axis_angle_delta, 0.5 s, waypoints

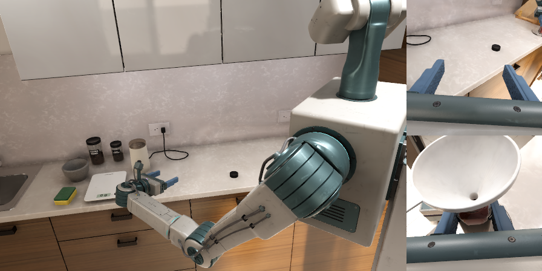R 280 -630 968, 0 87 -50, 100 0 0, 41. L 696 -14 1063, 4 -98 -21, -100 -5 0, 85. Camera -77 692 1730, 57 -70 -43, -79 -61 -5

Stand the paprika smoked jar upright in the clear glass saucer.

right position: 0.0 0.1 -0.2; gripper: 8.2
left position: 0.0 0.0 0.0; rotation: 0.23 0.40 0.89 0.7
